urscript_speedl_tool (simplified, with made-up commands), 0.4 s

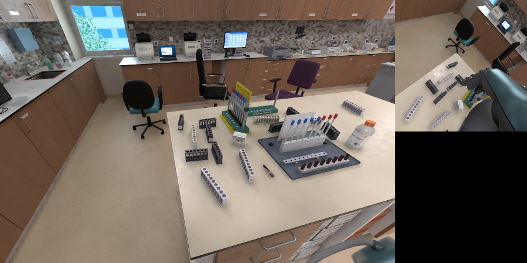R 149 -68 300, 0 100 0, -48 0 88, 96, tips 15 -12 123, 21 106 124, 4 106 125, -13 107 122, -28 104 102. Base. Head -29 35. Camera 653, 0 58 81, 100 0 0

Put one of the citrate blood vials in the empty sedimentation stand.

speedl(in_tool([0.001, 0.000, 0.000, 0.00, 0.00, 0.00]), a=5)
rq_move(0)
set_thumb([0.000, 0.000, 0.000])
set_index([0.000, 0.000, 0.000])
set_middle([0.000, 0.000, 0.000])
set_ring([0.000, 0.000, 0.000])
set_little([0.000, 0.000, 0.000])
set_base([-0.046, -0.216, -0.166])
set_head([0.00, 0.00])
